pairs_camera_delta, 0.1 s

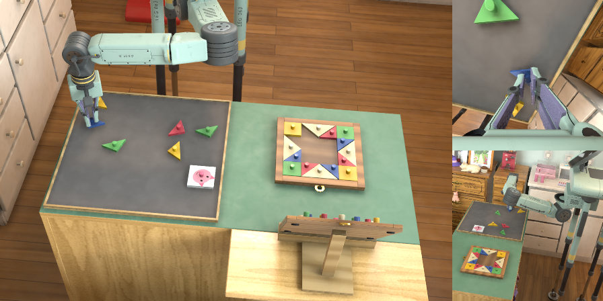R -385 -96 1735, -3 66 75, -96 19 -20, 10. Base. Camera 2022, 3 -66 -75

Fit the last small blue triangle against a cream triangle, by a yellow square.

position x=+3 y=-16 z=-19 rotation rx=+0.0 ry=+0.0 rz=+0.1 grip=-10 | base forward=+0 left=+0 turn_left=+0.0
